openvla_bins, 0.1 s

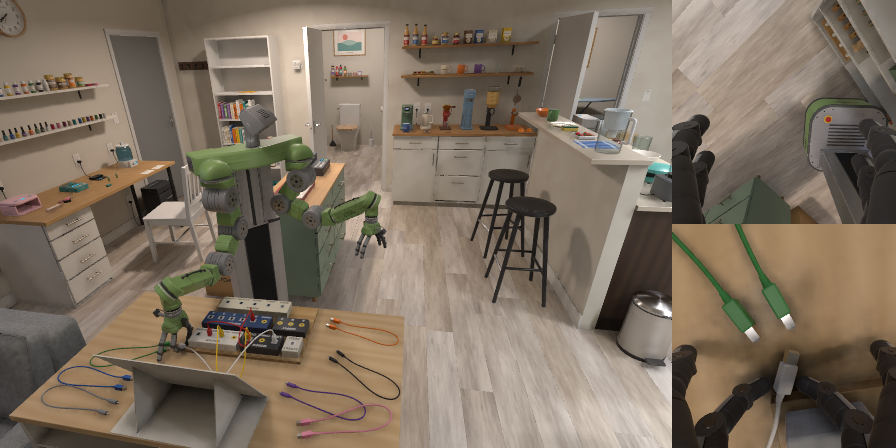R -587 450 1386, -5 89 46, 31 -42 85, 126, tips 18 -83 143, 18 82 143, -18 19 147, -18 -20 147. L 169 122 1777, 4 90 43, -79 29 -54, 126, tips 18 74 147, 18 -74 147, -18 -74 147, -18 74 147. Base. Camera 1775, -4 -90 -43

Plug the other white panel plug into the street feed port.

128 128 128 128 128 128 255 128 128 128 128 128 128 128 128 128 128 128 128 128 128 128 128 128 128 255 128 128 128 128 128 128 128 128 128 128 128 128 128 128 128
